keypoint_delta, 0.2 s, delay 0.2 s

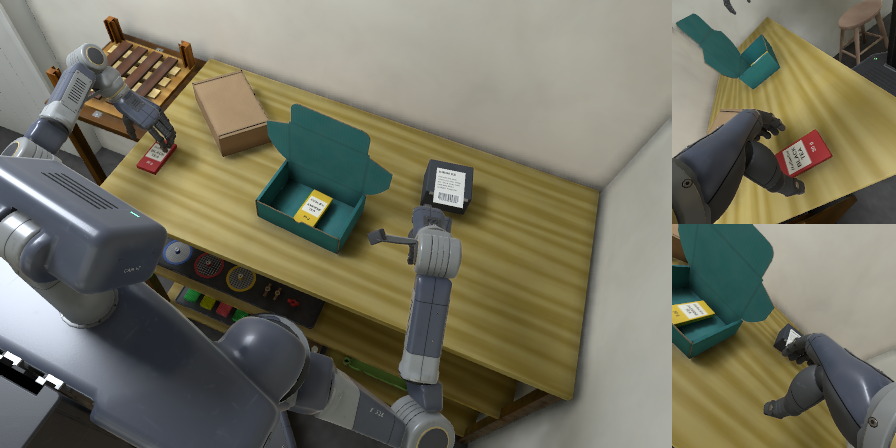R 224 860 506, 3 99 14, 20 -14 97, 78, tips 15 0 125, 21 93 126, 4 93 126, -12 94 122, -28 94 107. L -431 986 855, 0 100 0, -93 0 37, 85, tips 15 3 124, 21 -96 125, 4 -97 125, -12 -97 121, -28 -96 106. Base. Camera 1053, 6 85 53, 100 -7 0

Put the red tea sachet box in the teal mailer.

R500500500499501496501499504t500500500i500500500m500500500r500500500l500501500 L503532499t500500500i500500500m500500500r500500500l500499500 B500500500
